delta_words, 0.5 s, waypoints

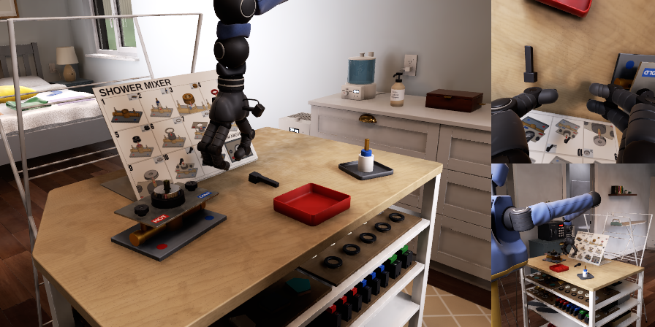R -50 333 953, -7 100 4, -58 -1 -82, 48, tips 0 -36 158, 15 35 160, -15 34 160. Camera 420, -1 33 94, 100 4 0

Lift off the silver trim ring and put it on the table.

R left 114 up 47 near 162 tipnear 3 tipright 3 open 1t500500500i500500500m500500500
